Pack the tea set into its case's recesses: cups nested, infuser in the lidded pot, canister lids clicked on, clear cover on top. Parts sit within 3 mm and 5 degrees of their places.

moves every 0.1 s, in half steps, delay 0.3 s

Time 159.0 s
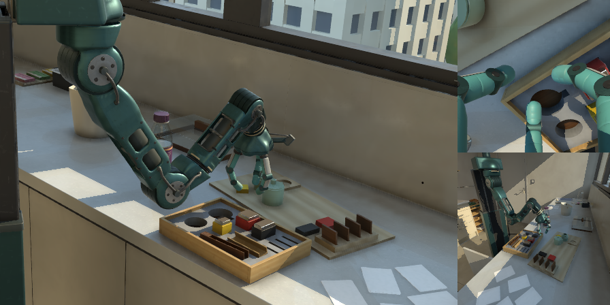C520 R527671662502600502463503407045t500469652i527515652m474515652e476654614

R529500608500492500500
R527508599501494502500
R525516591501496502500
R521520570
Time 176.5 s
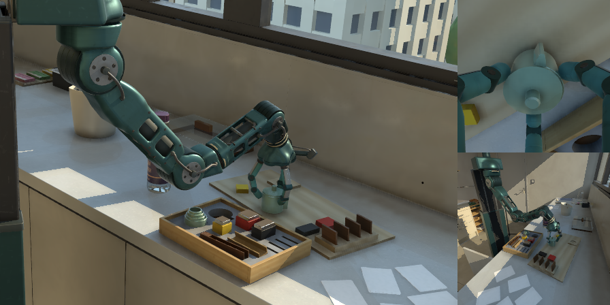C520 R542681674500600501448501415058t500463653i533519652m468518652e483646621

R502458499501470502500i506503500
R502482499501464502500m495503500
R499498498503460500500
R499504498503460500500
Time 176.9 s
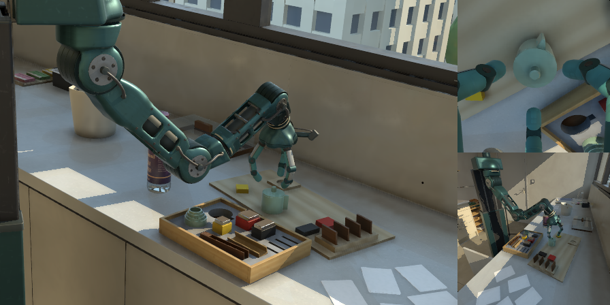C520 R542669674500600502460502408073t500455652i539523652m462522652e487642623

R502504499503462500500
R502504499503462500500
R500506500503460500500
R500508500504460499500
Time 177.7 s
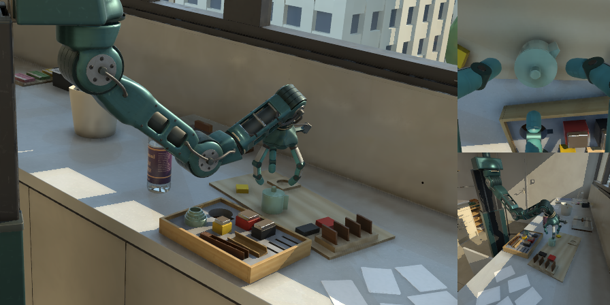C520 R542671674499600505513506401076t500453652i540523652m460523652e492638621

R500506497503462497500
R500506500503462497500
R500506500503462497500
R500506500503462497500
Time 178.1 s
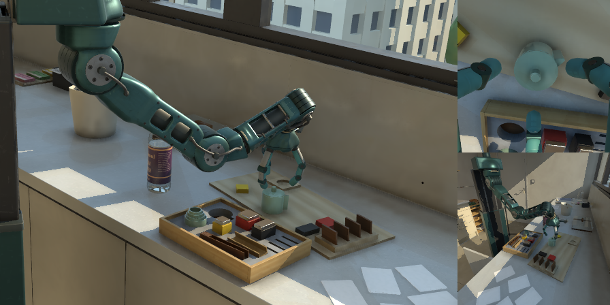C520 R542672674498600508544508410076t500453652i540523652m460523652e496634622

R500506500503462497500
R500506500503464497500
R502504499503476500500
hold
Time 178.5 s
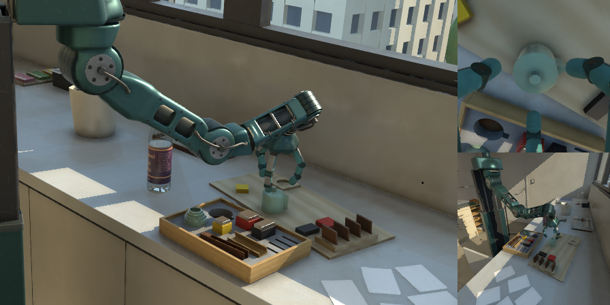C520 R542673674498600509564508424076t500453652i540523652m460523652e498631623

hold
hold
hold
R499518498499500498500t500503500i498499500m502499500
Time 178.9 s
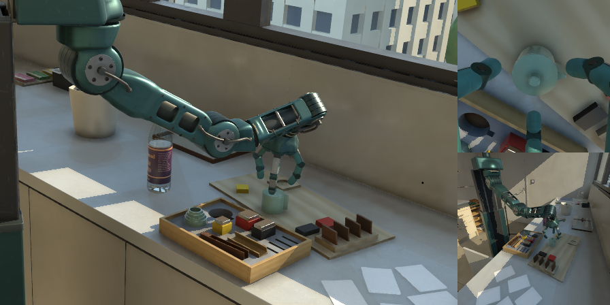C520 R542674674497599510575509434076t500453652i540523652m460523652e501627624

R499536498i496498500m504498500
R499542498t500510498i488493498m512493498
R500534500t500502500i498499500m502499500
R500526500t500509498i490494498m510494498
R500518500t500497501i505503501m496503501
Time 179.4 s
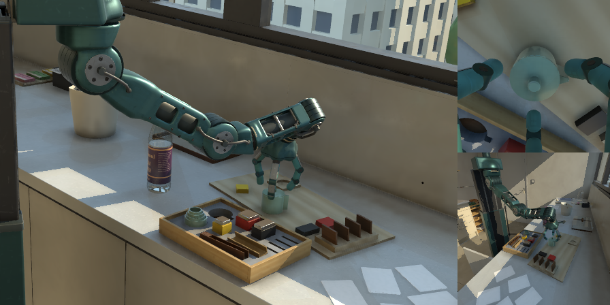C520 R542680673497599510575509434068t500457652i536521652m464521652e500628623

R500510500i504502501
Rt500495501i506503501m494504501
hold
Ri501500500m499501500
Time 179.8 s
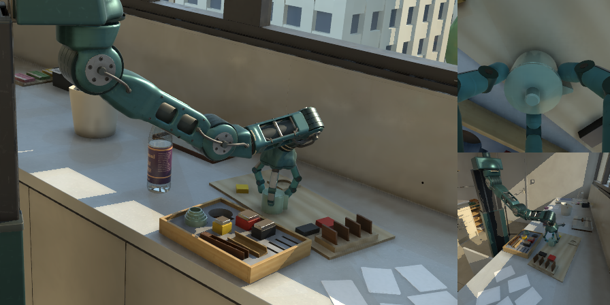C520 R542684673497599510575509434060t500461652i533519652m467519652e500629623

Rt500503500i498499500m502499500
Rt500508500i493496500m508496500
Rt500502500i498499500m502499500
Rt500508499i489494498m510494498
Rt500499500i498499500m502499500
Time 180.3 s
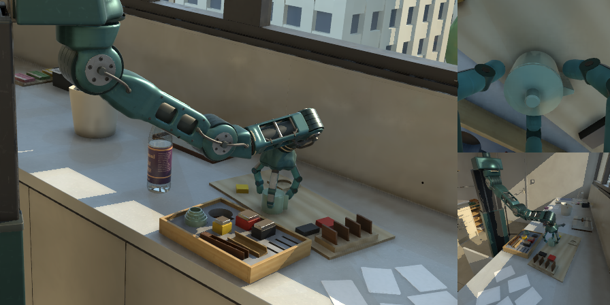C520 R542684673497599510575509434065t500460652i536521652m465520652e500629623

Ri500500501m504498500
Rt500505499i493496499m506497499
Rt500514496i483490494m516491494
Rt500521493i474485489m524486489
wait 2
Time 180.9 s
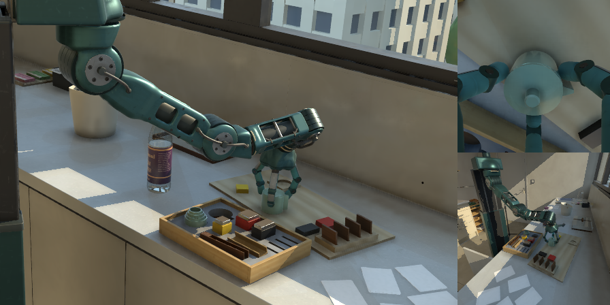C520 R542684673497599510575509434056t500463652i532518653m469518652e500629623

hold
R493474495502502499500
R484452490505506496500
R471452480506514492500
R456462471508522491500
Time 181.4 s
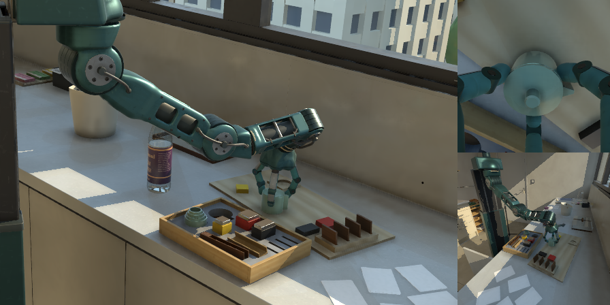C520 R542684673497599510575509434054t500465652i531518652m470517651e500629623

R444466463509526492500
R433468456507532496500
R427474451504536499500
R423486450504538502500
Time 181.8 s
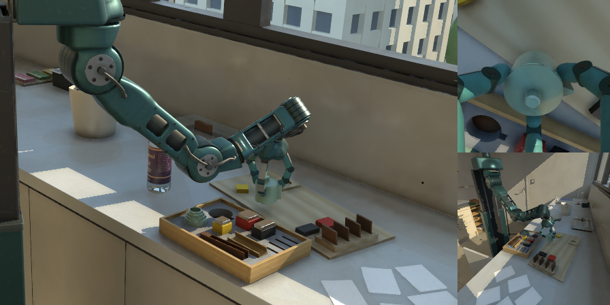C520 R533674668505599516565508424054t500465652i531518652m470517651e489644616

R424498451499536506500
R428508453493534511500
R440514461492530512500
R456520471493522511500
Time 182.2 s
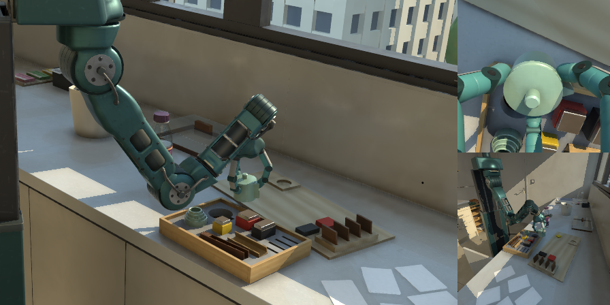C520 R520671659509598517546511412054t500465652i531518652m470517651e478654610

R473518483495514507500
R488510492i476487490
hold
Ri476488490
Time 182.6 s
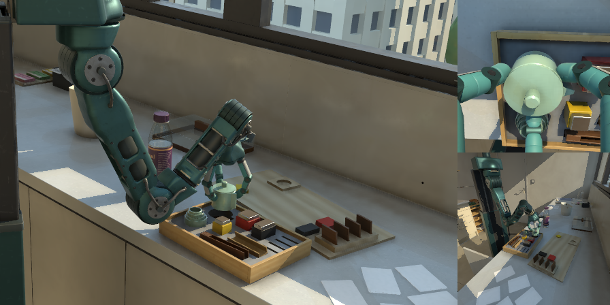C520 R507674651504599510526509404054t500465652i531518652m470517651e466661603

Ri476488490
R502502499i476488490
R502506499i476488490
R500510500498500501500i475488490
R500510500i475488490
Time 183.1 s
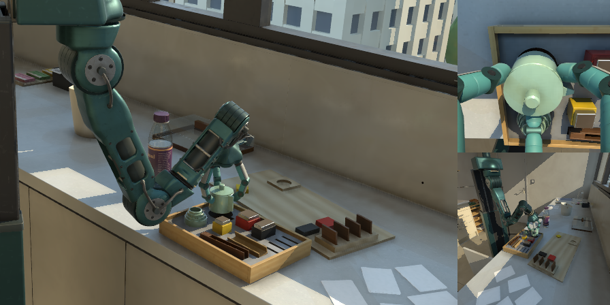C520 R507675651504599510526509404054t500465652i531518652m470517651e465661603

R500510500i475488490
R499512498i475488490
R499512498i475488490
R500510500i475488490
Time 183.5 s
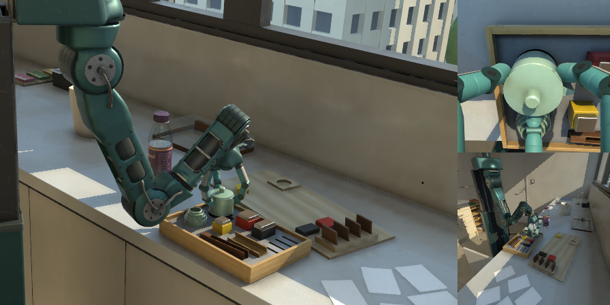C520 R507677651503600509525508404054t500465652i531518652m470517651e465662603

R500510500i475488490
R500510500i475488490
R500510500i475488490
R500510500i475488490
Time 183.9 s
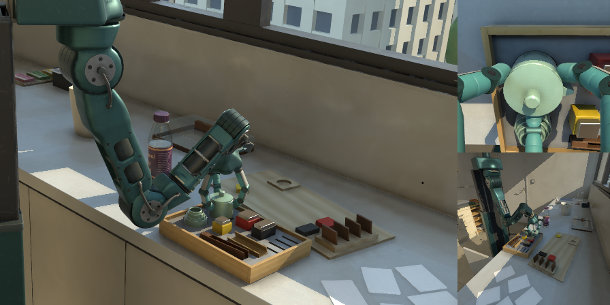C520 R507680650503600509525508404054t500465652i531518652m470517651e463662602

R500510500i475488490
R500510500i475488490
R500510500i475488490
R500508500i475489490
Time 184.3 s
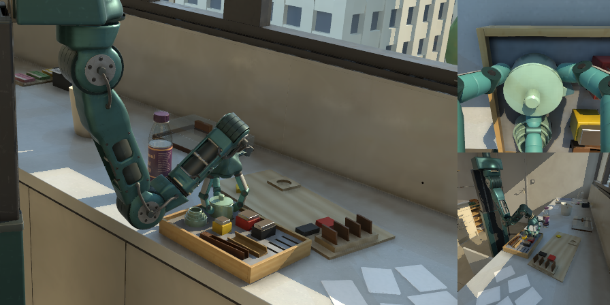C520 R507682650503600509526508404054t500465652i531518652m470517651e462663601

Ri475489490
Ri475489489
Ri475489489
Rt500518494i476489490m522488491
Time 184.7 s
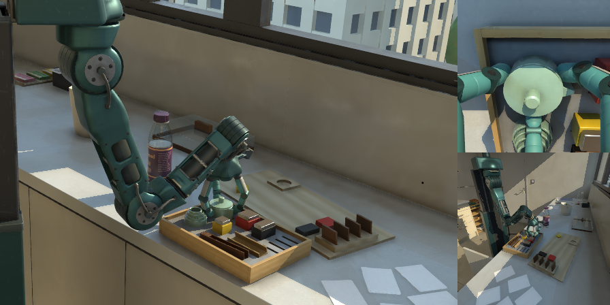C520 R507684650503600509525508404054t500465652i531518652m470517651e461663601

Rt500509498i488495497m511494497
R500502500t500499500i500500501m501500500
R500500500i501500500m499500500
R500498500t500498500i501501500m499501500
R500482500t500498500i501501500m499501500
R500456500503500497500t500497500i502501500m498501500
R503432510503502495500t500497500i503502500m497502500
R507422531503502495500t500498500m497502500
R518442563500504500500i503502500m497502500
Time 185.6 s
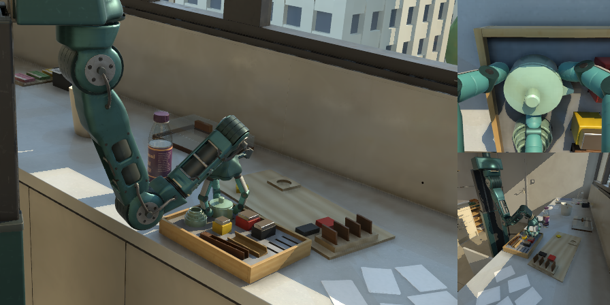C520 R507681650503600509526508404059t500461652i533519653m468519652e463662602

R526480592492508506500t500499500
R531508611489510509500
R531516614492512506500t500498501m499501501
R530516612495512504500
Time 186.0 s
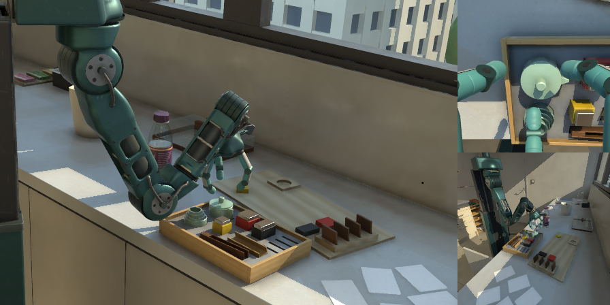C520 R510668659505599510523509403066t500459652i536521652m465520652e472656612

R530516612496514501500
R532514608497514500500
R529514602497514500500
R524514586497514500500
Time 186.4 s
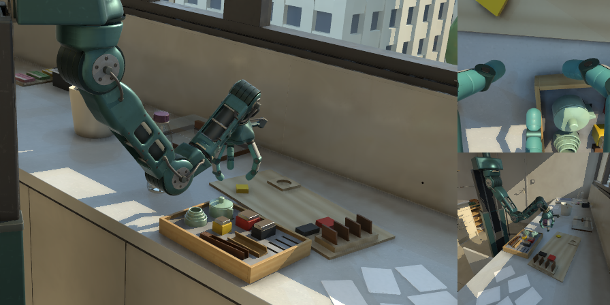C520 R515671680501600504516503401069t500457653i537521652m463521652e477649623

R519510564500510500500
R510506538502506499500
R506502513
R501502502
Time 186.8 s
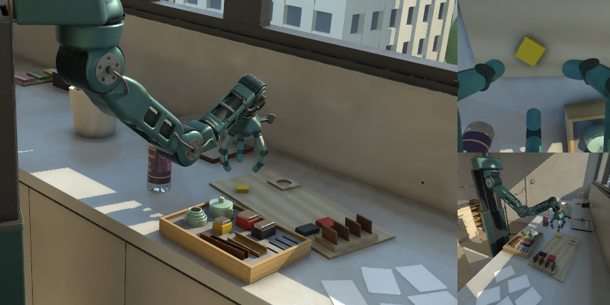C520 R521674703500600499505499400069t500457653i537521652m463521653e481635639

hold
hold
hold
hold
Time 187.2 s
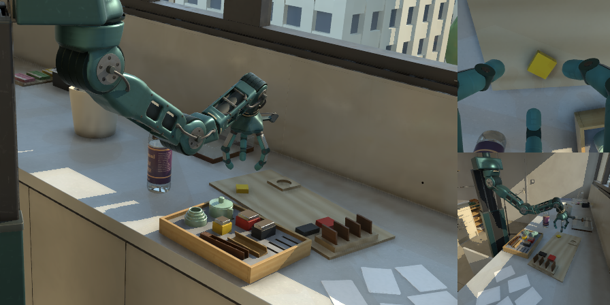C520 R523674706500600500503500400069t500457653i537521652m463521653e482633640

R500502500
hold
hold
R500506500t500501500i499500500m501499500
R500532500t500506500i496497500m505497500
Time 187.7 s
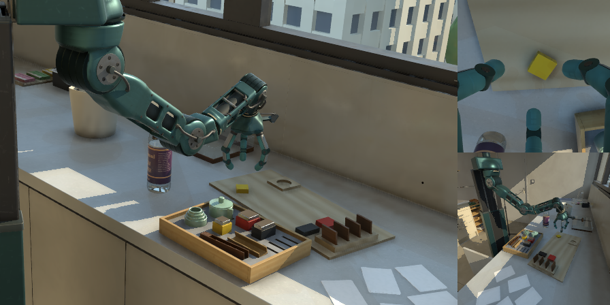C520 R523675706500600500503500400069t500457653i537521652m463521653e482633640

R500562500
R500570500t500506500i496497500m505497500
R500560500t500505500i496497500m504497500
R500542500t500503499i497498499m503498499
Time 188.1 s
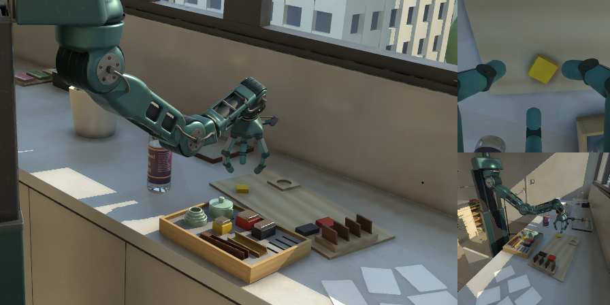C520 R523681706500600500503500400062t500461653i534520653m466519653e481635639

R500526500t500509497i489494497m511494496
Rt500502500i499499500m502499500
Rt500506499i493496498m508496498
Rt500496502i503502502m496502502
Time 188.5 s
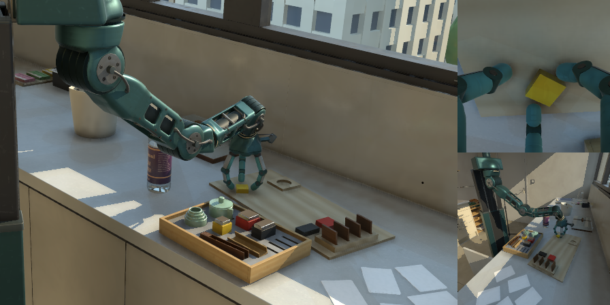C520 R523691706500600500503500400050t500467652i529517652m472516652e480636638

Rt500497501
hold
Rt500503500i498499500m502499500
Rt500506500i495497500m504498500
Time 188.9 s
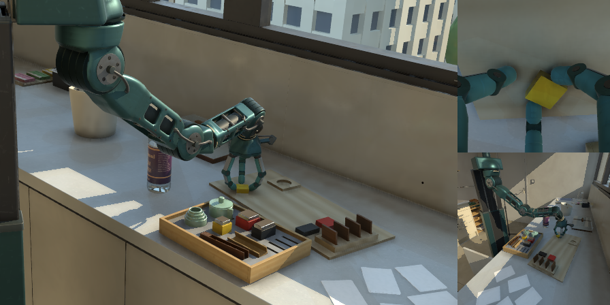C520 R523691706500600500503500400044t500469652i526515652m475515652e480636638

hold
Rt500505500i496497500m504498500
Rt500502499i498499499m501499499
Rt500505498i493496497m507496497
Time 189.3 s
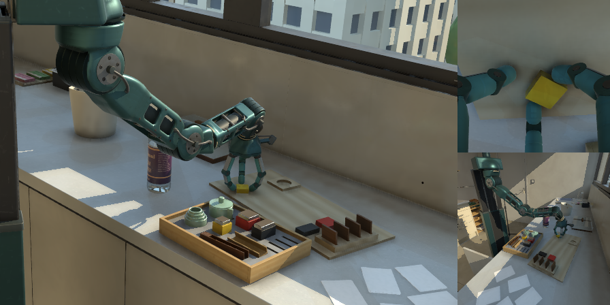C520 R523691706500600500503500400041t500472653i525514653m475514652e480636638

Rt500509496i488493494m512493494
Rt500511496i484491493m516491493
hold
hold
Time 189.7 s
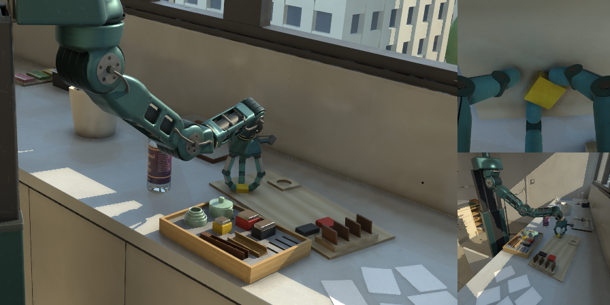C520 R523691706500600500503500400034t500477651i523513652m477513651e480636638

hold
hold
R499478493t500499500m514492494
R496456480500504500500i486492494
R494450451500512500500
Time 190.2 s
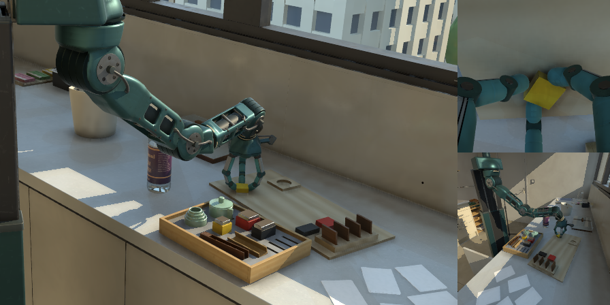C520 R523691706500600500503500400028t500485648i522513651m477513651e480636638

R489456424500518500500
R485464406498522501500t500501500
R484468402498526501500m515492494
R485470399498528501500
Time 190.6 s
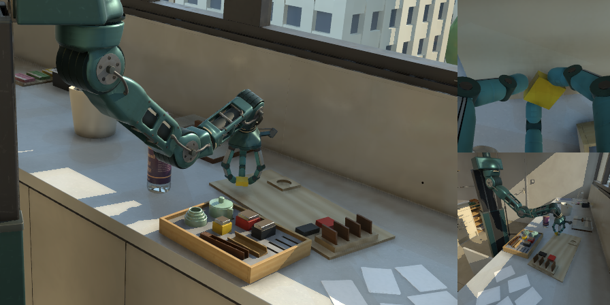C520 R521682697501600501496501400029t500484648i522513651m477513651e478643632

R485470399498528501500
R485470399498528501500t500499500m514492494
R485470399498528501500
R485476399498530501500i487493494m513493494
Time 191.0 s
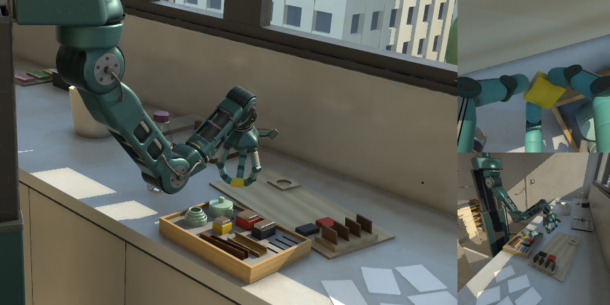C520 R518675676501600501477501403028t500485648i522513652m477513651e473653620

R486484398498532501500
R485494396497534500500i486492494m514492494
R485500399497536500500t500501500
R485506406498534501500m515492494
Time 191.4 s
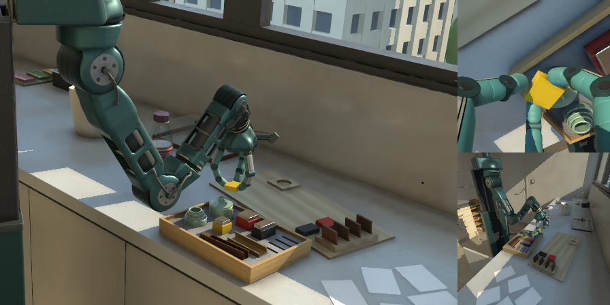C520 R515670655501600501457501410029t500484648i522513652m477513651e469658610

R487510415498532501500i485492494
R491508432498526501500
R494506451498520501500t500499500i486492494m514492494
R497504474i487492494m513493494
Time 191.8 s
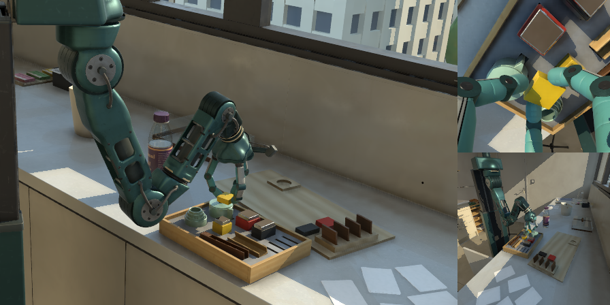C520 R512671635501600501436501423028t500485648i522513652m477513651e462663601

Rt500498501i488493495m512493495
hold
Rt500499500i487493494
hold
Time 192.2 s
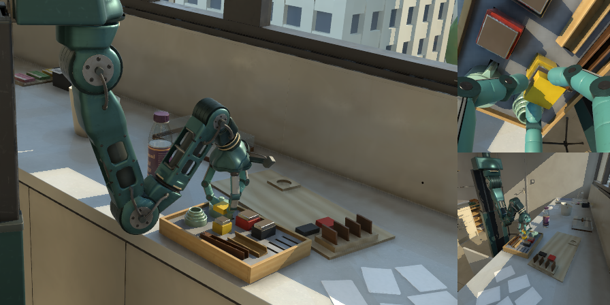C520 R511671629501600500429501429029t500484648i522513652m477513651e459664598

hold
R500504500500502500500t500501500i486492494m514492494
R500510500i486492493
R500512500498502501500t500502499i485492493m515492493
R500512500
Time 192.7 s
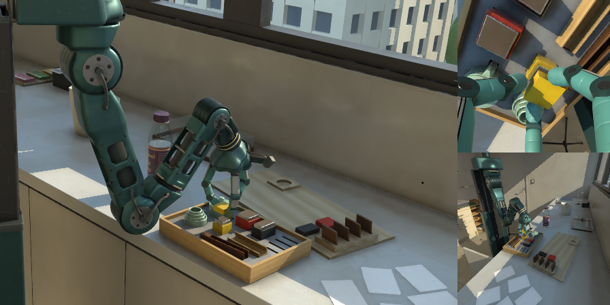C520 R511671629501600500429500429029t500483648i522513652m477513652e459664598

R500512500t500501500i486492494m514492494
R500512500498502501500t500499501
R500510500t500499500i486492493
R500510500i486492494
